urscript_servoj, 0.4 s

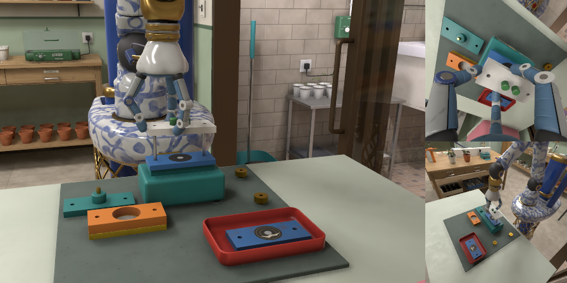R joints 19 12 20 115 -7 53 -86, 453 -17 156, 3 -3 -100, 0 100 -3, 57, tips 0 -36 146, 32 19 146, -33 19 146. Torso joints 544. Base. Camera 1204 -159 365, -91 29 -30, 30 95 1
servoj([0.3309, 0.2104, 0.3418, 1.9988, -0.1241, 0.9194, -1.4931])
rq_move(152)
set_thumb([0.000, -0.036, 0.146])
set_index([0.032, 0.019, 0.146])
set_middle([-0.033, 0.019, 0.146])
set_torso([0.544])
set_base([0.000, 0.000, 0.0000])

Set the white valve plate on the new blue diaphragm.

servoj([0.3276, 0.2213, 0.3398, 2.0177, -0.1313, 0.8902, -1.4842])
rq_move(179)
set_thumb([0.000, -0.024, 0.143])
set_index([0.014, 0.010, 0.140])
set_middle([-0.014, 0.010, 0.140])
set_base([0.000, 0.000, 0.0004])
